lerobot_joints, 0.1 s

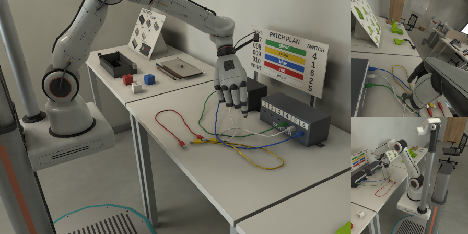R joints 14 30 92 -64 80 112, 620 -287 133, 20 -11 -97, -56 -83 -2, 23, tips 21 35 177, 22 97 178, 9 62 105, -14 57 94, -31 55 85. Torso joints 488. Base. Camera -31 -1128 663, 36 81 -47, 89 -44 -7
{"j1.pos": 13.6, "j2.pos": 29.8, "j3.pos": 91.7, "j4.pos": -64.2, "j5.pos": 79.5, "j6.pos": 111.8, "grip.pos": 17, "thumb_x.pos": 21.4, "thumb_y.pos": 35.3, "thumb_z.pos": 176.7, "index_x.pos": 21.6, "index_y.pos": 97.4, "index_z.pos": 177.8, "middle_x.pos": 8.8, "middle_y.pos": 62.0, "middle_z.pos": 105.2, "ring_x.pos": -14.0, "ring_y.pos": 57.0, "ring_z.pos": 93.7, "little_x.pos": -30.5, "little_y.pos": 55.0, "little_z.pos": 85.0, "t1.pos": 488.4, "forward.pos": 0.0, "left.pos": 0.0, "turn_left.pos": 0.0}

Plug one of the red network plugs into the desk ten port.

{"j1.pos": 11.5, "j2.pos": 28.5, "j3.pos": 93.0, "j4.pos": -62.6, "j5.pos": 88.5, "j6.pos": 115.6, "grip.pos": 17, "thumb_x.pos": 21.3, "thumb_y.pos": 34.6, "thumb_z.pos": 176.9, "index_x.pos": 21.4, "index_y.pos": 97.7, "index_z.pos": 177.7, "middle_x.pos": 9.2, "middle_y.pos": 61.6, "middle_z.pos": 104.7, "ring_x.pos": -14.0, "ring_y.pos": 57.1, "ring_z.pos": 93.8, "little_x.pos": -30.3, "little_y.pos": 54.9, "little_z.pos": 85.1, "t1.pos": 488.4, "forward.pos": -0.1, "left.pos": 0.0, "turn_left.pos": 0.0}
